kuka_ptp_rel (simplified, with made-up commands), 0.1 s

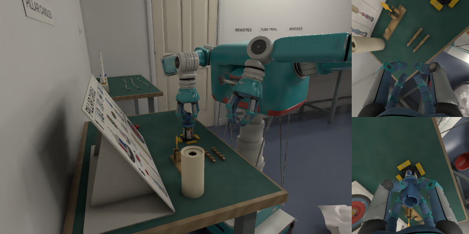R joints 90 11 -61 68 80 -98 -14, 474 50 78, 0 1 -100, 6 100 1, 18, tips 0 -15 121, 16 0 122, 0 17 122, -16 0 122. L joints 84 76 -68 128 -100 80 -39, 446 256 129, 37 -2 -93, -35 -93 -12, 23, tips 0 19 123, 19 0 123, 0 -18 123, -19 0 123. Torso joints 344. Camera 941 646 366, -54 -77 -34, -82 58 -3

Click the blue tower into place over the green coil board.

R: PTP_REL {A1 0.01, A2 -0.02, A3 0.01, A4 -0.08, A5 -0.02, A6 0.00, A7 -0.06}
R: GRIP(3.8)
R: SET_index({index_x 0.0, index_y -1.0, index_z -0.6})
R: SET_middle({middle_x 0.0, middle_y 0.0, middle_z 1.4})
R: SET_ring({ring_x 0.0, ring_y -1.0, ring_z -0.6})
L: PTP_REL {A1 0.04, A2 0.02, A3 0.03, A4 0.00, A5 0.05, A6 0.03, A7 -0.02}
